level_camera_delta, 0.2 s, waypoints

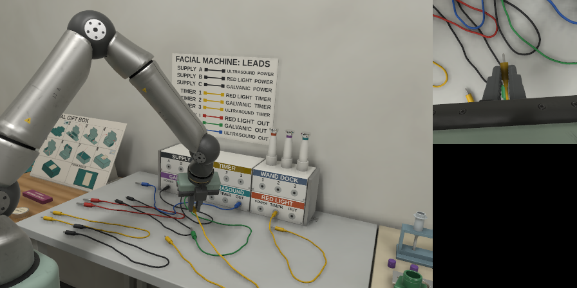R -44 432 957, -12 89 43, 97 0 25, 10. Base. Camera 509, 1 25 97, 100 -4 0

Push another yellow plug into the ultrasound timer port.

R516493528500517499490 B500500500
